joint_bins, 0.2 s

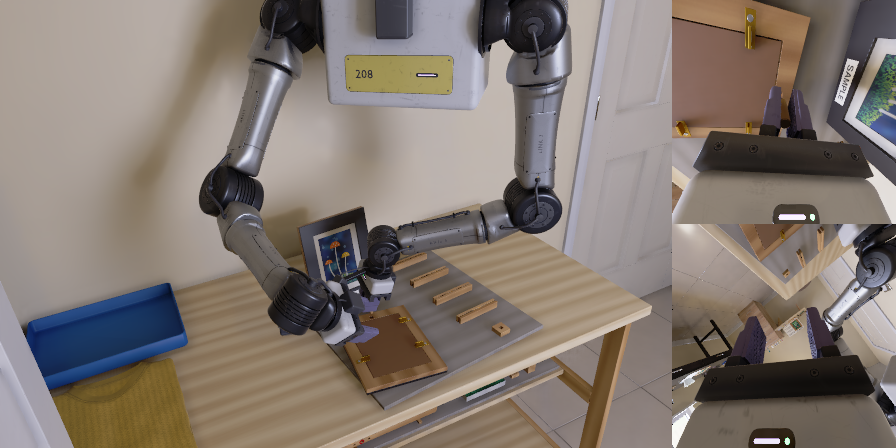R joints 35 14 -63 75 -93 95 114, 361 3 244, -70 35 -63, -70 -54 47, 52. L joints -7 9 -71 90 0 -65 20, 101 -75 73, 1 -25 -97, -77 -62 15, 11. Torso joints 650. Base. Camera 1076 270 854, -81 -34 -47, -36 93 -7

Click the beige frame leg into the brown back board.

128 128 128 128 128 128 128 141 128 128 128 127 128 129 128 1 128 128 128 128
